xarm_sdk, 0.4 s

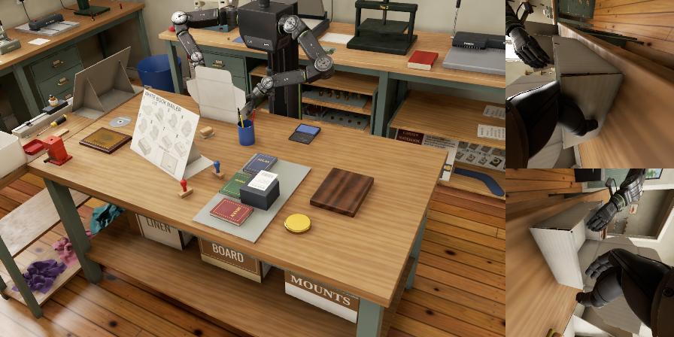R 511 -104 102, 73 9 -67, -9 99 4, 34, tips 13 16 105, 17 62 105, 3 63 105, -10 64 102, -23 66 92. L 473 155 26, 64 13 -75, -15 99 4, 5, tips 8 -26 104, 17 -43 105, 4 -44 106, -11 -44 101, -23 -45 91. Base. Camera 2040 1519 1155, -62 -53 -58, -61 79 -7
right.set_servo_cartesian([510.6, -104.0, 101.8, 176.8, 47.7, -177.0])
right.set_gripper_position(364)
right.move_thumb(12.7, 15.8, 104.7)
right.move_index(17.3, 62.5, 105.0)
right.move_middle(3.2, 63.4, 105.4)
right.move_ring(-10.2, 63.6, 102.5)
right.move_little(-22.9, 65.5, 91.8)
left.set_servo_cartesian([473.2, 155.3, 25.9, 177.2, 41.0, -173.3])
left.set_gripper_position(55)
left.move_thumb(7.9, -25.7, 103.7)
left.move_index(17.2, -43.1, 104.9)
left.move_middle(3.8, -44.0, 105.9)
left.move_ring(-10.7, -44.3, 101.0)
left.move_little(-23.2, -44.9, 91.1)
base.move(0.0, 0.0, 0.0)

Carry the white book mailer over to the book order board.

right.set_servo_cartesian([507.1, -71.1, 45.1, 184.1, 40.9, -168.5])
right.set_gripper_position(377)
right.move_thumb(12.5, 15.0, 104.8)
right.move_index(17.2, 63.1, 104.9)
right.move_middle(3.5, 63.1, 105.4)
right.move_ring(-10.3, 64.3, 102.4)
right.move_little(-23.0, 65.8, 91.7)
left.set_servo_cartesian([475.4, 158.5, 20.5, 177.2, 42.2, -173.6])
left.set_gripper_position(1)
left.move_thumb(6.4, -39.4, 99.3)
left.move_index(17.1, -36.2, 102.1)
left.move_middle(3.8, -42.5, 105.4)
left.move_ring(-10.7, -44.1, 100.9)
left.move_little(-23.4, -45.0, 91.1)
base.move(0.0, -0.1, 0.0)
